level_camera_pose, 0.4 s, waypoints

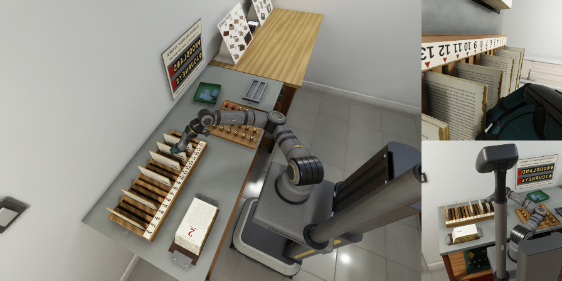R -198 766 522, -70 68 24, -31 2 -95, 5, tips 13 30 105, 18 48 105, 4 47 105. Base. Camera 887, -3 81 59, 100 4 0
R450692380430568524469502405005t500500500i500500500m500500500 B500500500

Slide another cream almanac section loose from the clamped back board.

R464684364425564515504527404021t500492500i500508500m500509500
